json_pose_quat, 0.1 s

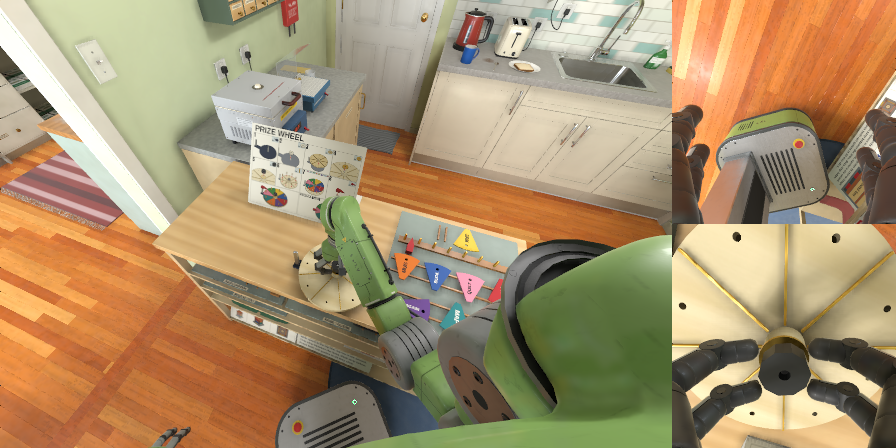R 453 -139 919, 1 0 -100, 23 97 0, 35, tips 19 -25 130, 18 26 131, -18 26 131, -18 -26 131. L 164 426 684, 0 0 -100, 95 -30 0, 126, tips 18 74 147, 18 -74 147, -18 -74 147, -18 74 147. Base. Head -20 52. Camera 102 9 1613, 58 -23 -79, -34 -94 2
{"right": {"position": [0.453, -0.139, 0.919], "rotation": [0.004, 0.116, 0.993, 0.000], "gripper": 0.035, "thumb": [0.019, -0.025, 0.130], "index": [0.018, 0.026, 0.131], "middle": [-0.018, 0.026, 0.131], "ring": [-0.018, -0.026, 0.131]}, "left": {"position": [0.164, 0.426, 0.684], "rotation": [0.001, 0.808, 0.590, 0.002], "gripper": 0.126, "thumb": [0.018, 0.074, 0.147], "index": [0.018, -0.074, 0.147], "middle": [-0.018, -0.074, 0.147], "ring": [-0.018, 0.074, 0.147]}, "base": [0.000, 0.000, 0.000], "head": [-0.348, 0.910]}

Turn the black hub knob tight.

{"right": {"position": [0.452, -0.138, 0.919], "rotation": [0.003, -0.121, 0.993, 0.000], "thumb": [0.018, -0.026, 0.130], "index": [0.018, 0.025, 0.131], "middle": [-0.018, 0.026, 0.130]}}
